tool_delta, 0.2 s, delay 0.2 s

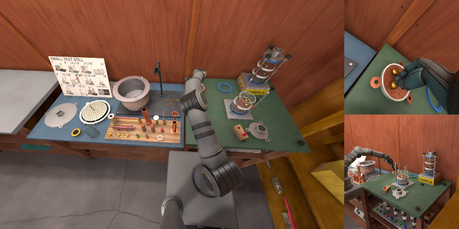R 186 625 665, 0 100 0, 34 0 94, 0, tips 12 35 104, 17 42 105, 3 42 105. Base. Camera 666, 0 84 54, 100 0 0

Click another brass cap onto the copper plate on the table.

R516529507500500500500t501504499i500497499m500500500
